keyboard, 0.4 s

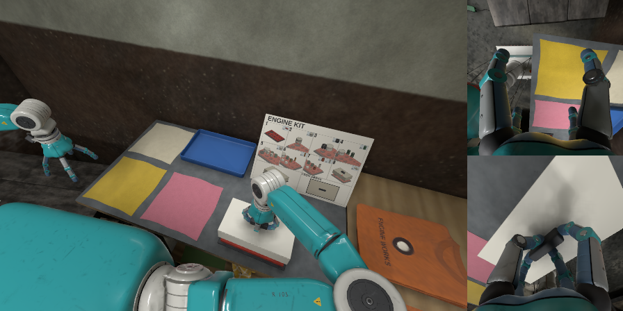R 104 657 318, 1 100 0, -37 0 -93, 10, tips 0 -11 123, 34 0 123, 0 12 123, -33 0 122. L -553 580 490, 0 100 0, -54 0 84, 126, tips 0 73 123, 73 0 123, 0 -73 123, -73 0 123. Base. Camera 782, 2 72 69, 100 -3 0

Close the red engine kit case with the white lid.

R> f3 s1 x10 thumb 0 0 1 index 0 -1 0 middle 0 0 2 ring 0 -1 0
